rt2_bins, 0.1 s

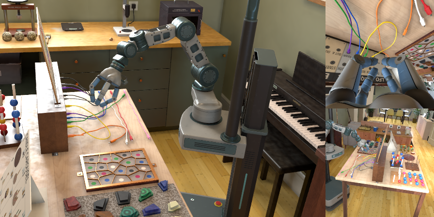R 532 201 159, 33 53 -78, -31 84 44, 23, tips 0 -21 158, 21 0 157, 0 21 157, -21 0 158. Base. Camera 37 1670 925, 12 -88 -45, -98 -17 7

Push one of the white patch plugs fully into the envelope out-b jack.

0 120 130 126 126 129 142 218 128 128 128 128 128 128 128 128 128 128 128 128 128 128 128
